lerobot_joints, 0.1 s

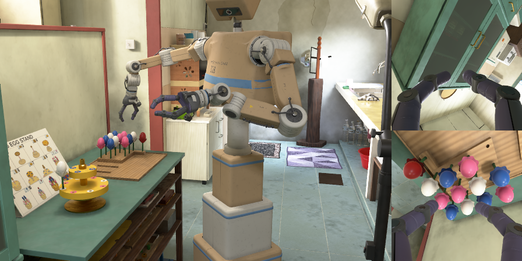R joints 54 75 -66 76 -72 -24 68, 331 -648 245, 8 -30 -95, 95 32 -2, 50, tips 0 -34 146, 0 33 146. L joints 7 40 -24 128 25 -48 -33, 517 326 467, 99 4 -14, -10 85 -52, 16, tips 0 16 146, 0 -16 147. Torso joints 693. Base. Camera 959 1516 691, -43 -88 -23, -90 44 -1
{"right_j1.pos": 54.2, "right_j2.pos": 74.7, "right_j3.pos": -65.9, "right_j4.pos": 75.8, "right_j5.pos": -71.8, "right_j6.pos": -23.5, "right_j7.pos": 68.5, "right_grip.pos": 40, "right_thumb_x.pos": 0.0, "right_thumb_y.pos": -33.5, "right_thumb_z.pos": 146.3, "right_index_x.pos": 0.0, "right_index_y.pos": 33.1, "right_index_z.pos": 146.4, "left_j1.pos": 6.9, "left_j2.pos": 39.9, "left_j3.pos": -24.3, "left_j4.pos": 127.6, "left_j5.pos": 24.6, "left_j6.pos": -48.0, "left_j7.pos": -32.6, "left_grip.pos": 12, "left_thumb_x.pos": 0.0, "left_thumb_y.pos": 16.5, "left_thumb_z.pos": 146.2, "left_index_x.pos": 0.0, "left_index_y.pos": -15.8, "left_index_z.pos": 146.6, "t1.pos": 693.0, "forward.pos": 0.0, "left.pos": 0.0, "turn_left.pos": 0.0}

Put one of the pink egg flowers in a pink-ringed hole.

{"right_j1.pos": 53.5, "right_j2.pos": 73.4, "right_j3.pos": -66.2, "right_j4.pos": 74.2, "right_j5.pos": -70.4, "right_j6.pos": -23.8, "right_j7.pos": 67.8, "right_grip.pos": 39, "right_thumb_x.pos": 0.0, "right_thumb_y.pos": -34.3, "right_thumb_z.pos": 146.4, "right_index_x.pos": 0.0, "right_index_y.pos": 33.5, "right_index_z.pos": 146.3, "left_j1.pos": 7.0, "left_j2.pos": 39.9, "left_j3.pos": -24.3, "left_j4.pos": 127.6, "left_j5.pos": 24.6, "left_j6.pos": -48.0, "left_j7.pos": -32.5, "left_grip.pos": 12, "left_thumb_x.pos": 0.0, "left_thumb_y.pos": 16.6, "left_thumb_z.pos": 146.2, "left_index_x.pos": 0.0, "left_index_y.pos": -15.9, "left_index_z.pos": 146.5, "t1.pos": 693.0, "forward.pos": 0.1, "left.pos": 0.1, "turn_left.pos": 0.0}
